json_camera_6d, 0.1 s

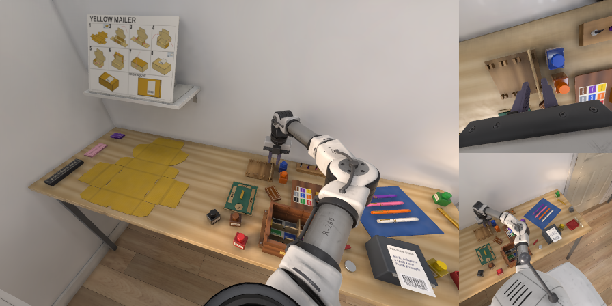R 208 37 832, 0 75 66, 96 19 -22, 24. Base. Camera 653, 0 -76 -65
{"arm": {"position": [0.208, 0.037, 0.832], "rotation": [0.294, -0.628, 0.721, 0.956, 0.191, -0.223], "gripper": 0.024}, "base": [0.000, 0.000, 0.000]}

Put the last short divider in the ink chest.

{"arm": {"position": [0.208, 0.041, 0.834], "rotation": [0.293, -0.627, 0.721, 0.956, 0.191, -0.222], "gripper": 0.024}, "base": [0.000, 0.000, 0.000]}
